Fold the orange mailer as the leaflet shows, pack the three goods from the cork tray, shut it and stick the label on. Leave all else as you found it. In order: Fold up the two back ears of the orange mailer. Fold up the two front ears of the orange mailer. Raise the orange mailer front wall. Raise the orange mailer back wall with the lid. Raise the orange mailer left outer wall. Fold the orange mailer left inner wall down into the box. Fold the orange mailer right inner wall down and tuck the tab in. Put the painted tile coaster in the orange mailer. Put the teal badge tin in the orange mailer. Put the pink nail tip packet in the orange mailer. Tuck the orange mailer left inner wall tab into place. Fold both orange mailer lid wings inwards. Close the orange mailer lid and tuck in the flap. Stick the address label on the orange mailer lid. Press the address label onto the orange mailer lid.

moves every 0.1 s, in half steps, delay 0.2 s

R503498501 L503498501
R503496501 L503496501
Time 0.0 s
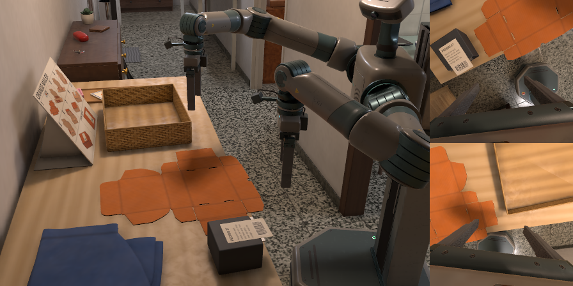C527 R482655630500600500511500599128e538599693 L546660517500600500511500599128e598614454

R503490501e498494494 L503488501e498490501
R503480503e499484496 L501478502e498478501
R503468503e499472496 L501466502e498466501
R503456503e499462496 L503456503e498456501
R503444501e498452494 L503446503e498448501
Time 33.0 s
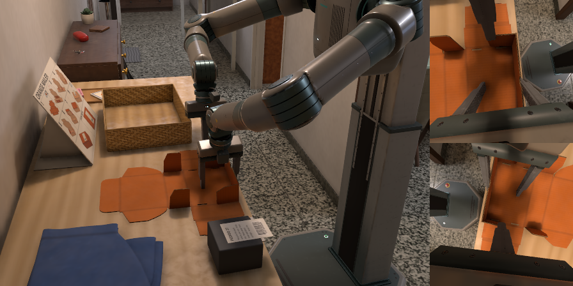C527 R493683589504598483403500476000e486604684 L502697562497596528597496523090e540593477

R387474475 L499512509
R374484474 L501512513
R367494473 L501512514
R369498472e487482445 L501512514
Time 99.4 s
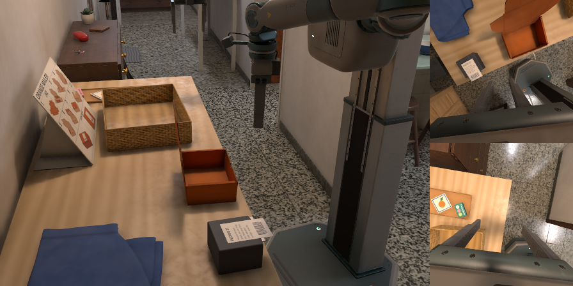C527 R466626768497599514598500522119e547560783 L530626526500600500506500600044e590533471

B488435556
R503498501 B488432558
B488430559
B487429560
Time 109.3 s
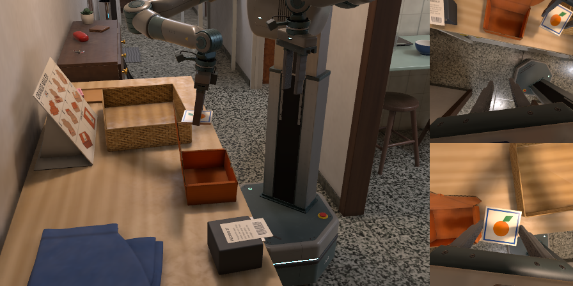C527 R486664610486599502504499600100e438589666 L558626582500600500451500587044e638533566

R520528363496484500500
R521528363496484501500
R520530365496484501500
R518542377496484501500
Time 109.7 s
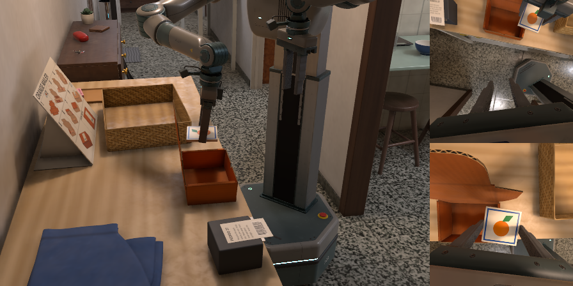C527 R490669587487599500495499600100e452590654 L558626582500600500451500587044e638533566

R515558395496488501500
R509580430496492501500
R503596463e576548481
R498596490
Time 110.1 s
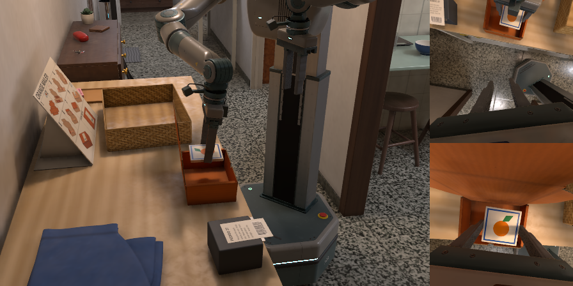C527 R493677567487599499487499599100e470594643 L558626582500600500451500587044e637533566

R494584500
R495566504
R495548504
R500530504
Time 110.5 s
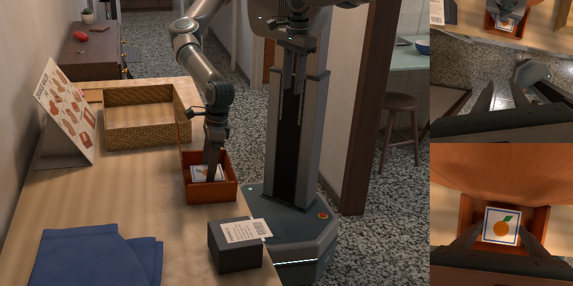C527 R493693564486599498486500599100e477602643 L558626582500600500451500587044e637533566

hold
hold
hold
R497502503
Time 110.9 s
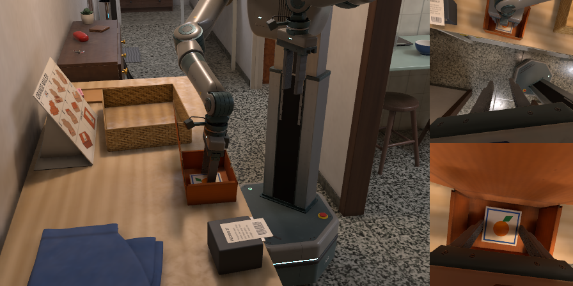C527 R493697564486599498486500599100e478604643 L558626582500600500451500587044e637533566

R499506503
R499510503
R499512503
hold
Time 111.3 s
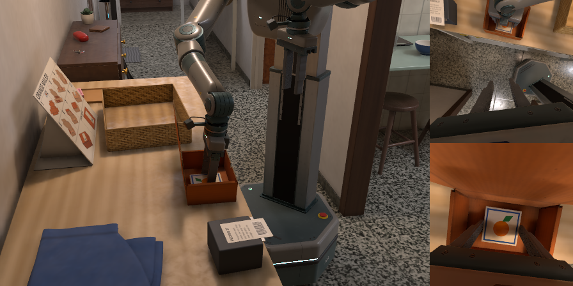C527 R493697564486599498486500599100e479604643 L558626582500600500451500587044e637533566

hold
hold
R497506503500500500511
R497496503
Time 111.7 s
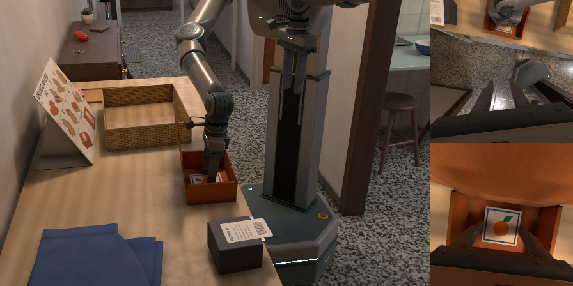C527 R493697564486599498486500599100e479604643 L558626582500600500451500587044e637533566

R498474507
R498446505
R500408504500500500497e467450493
R500384511500500500488e455436496
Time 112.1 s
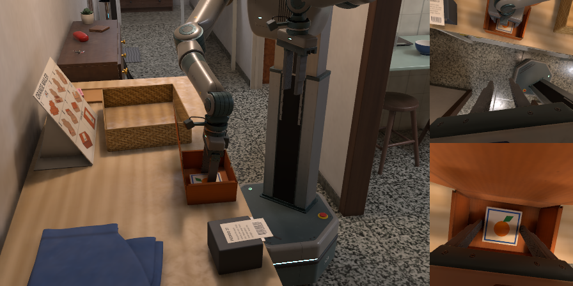C527 R493695563486599498486500599111e477603643 L558627582500600500451500587044e637533566

R495384536500506500500e433438509
R489400571500512500490e410452529
R481426606502518499500e395472550
R478446629502522499495e391482562
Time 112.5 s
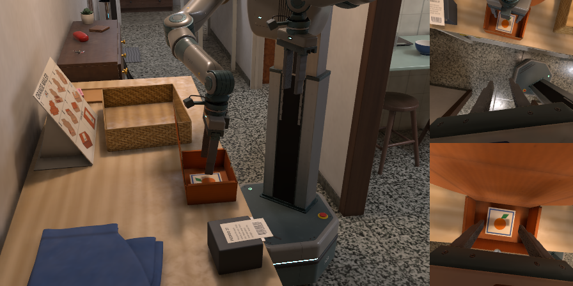C527 R493677568485599498489501599089e466593645 L558626582500600500451500587044e637533566

R476458641502524499500
R477464644502526499497
R477466644502526499500
R477466644504526499497
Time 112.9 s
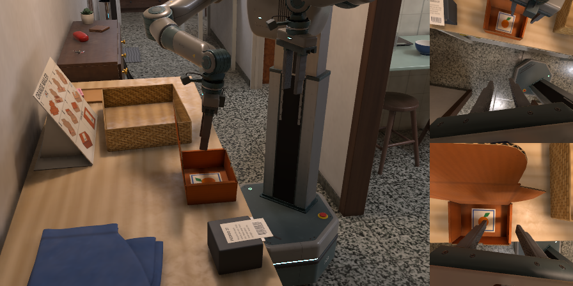C527 R490669588485599499501501600081e449591656 L558626582500600500451500587044e637533566

R473468644504526499500e421496578
R469470645504524499497e426494580
R462476644502524499500e428494586
R455482642502524499500e428498597
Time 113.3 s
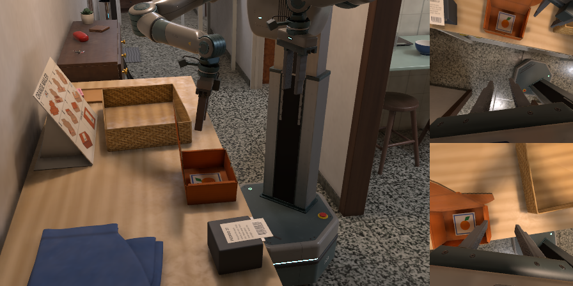C527 R486664611486599501515501599075e435590670 L558626582500600500451500587044e638534566

R445490640502524499500e428500608
R437496636504522499497e433502614
R431502632504520499500e436498622
R426506628502520499500
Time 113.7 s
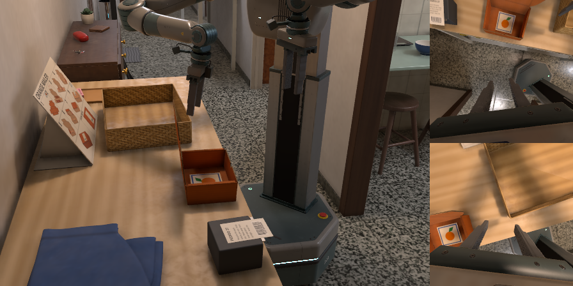C527 R479662633486599503527501596072e424590687 L558626582500600500451500587044e638533566

R423506627502520499500
R423508627502520499500
R423506627503520501500
R424506624503520501500e467480651
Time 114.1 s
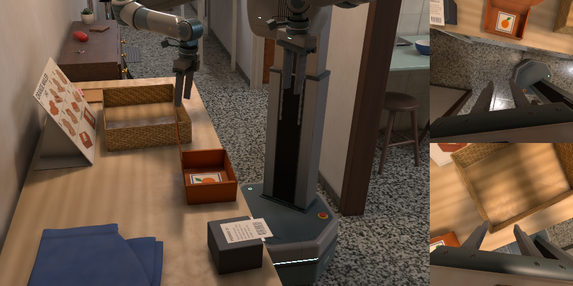C527 R467663653487599505538501593072e415589709 L558626582500600500451500587044e638533566

R424506624501518502500e475474656
R424508624500518500500e485470660
R424506624500518500500e495466663
R424506624502520499500
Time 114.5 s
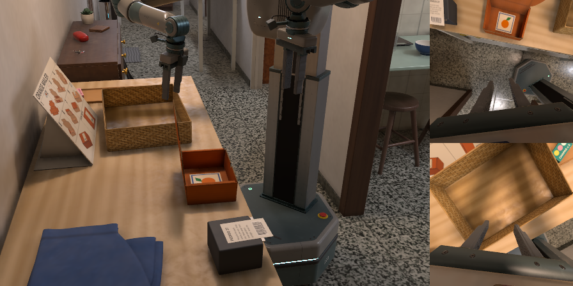C527 R455664674487599506547501588072e411585735 L558626582500600500451500587044e638533566

R424504624502520499500
R424506624501520502500
R426506623501518502500
R426506623501518502500
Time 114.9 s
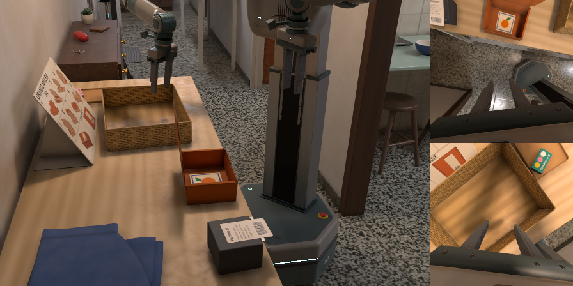C527 R443665694489599508557500582072e413579763 L558626582500600500451500587044e638533566

R426506623500518500500
R424506624500520500500
R424504624500520500500
R423504622500520500500
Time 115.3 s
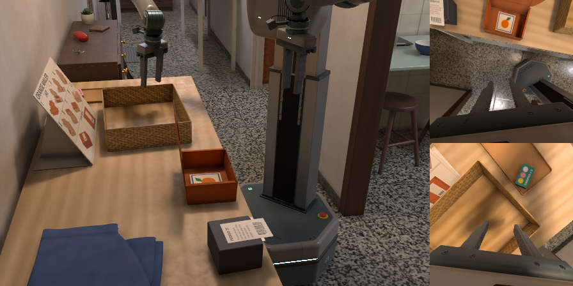C527 R431667714490599509565500576072e422571786 L558626582500600500451500587044e638534566

R425504622501518502500
R425504622501518502500e560460582
R425504622501518502500
R428504618500518500500
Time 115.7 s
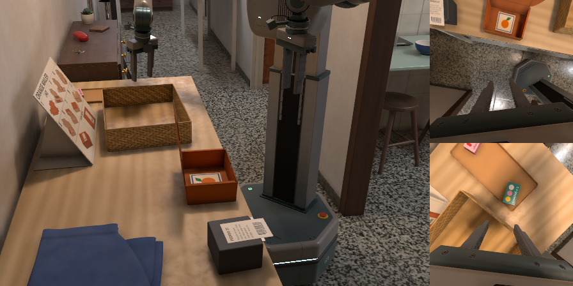C527 R419668734491599510573500569072e432562803 L558626582500600500451500587044e637534566

R438504604500516500500
R451502584501514502500
R469500553
hold
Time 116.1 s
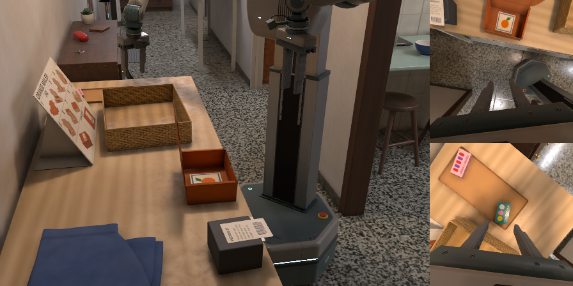C527 R408669751492599511579500562072e441557812 L558626583500600500451500587044e637534566

hold
R501498502500500500500
R503498501
hold
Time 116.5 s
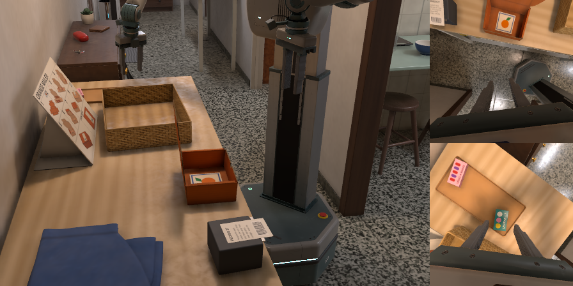C527 R406669755491599511580500560072e442556813 L558626582500600500451500587044e637534566

hold
R503522501
R503548501
R503582501
R500602500
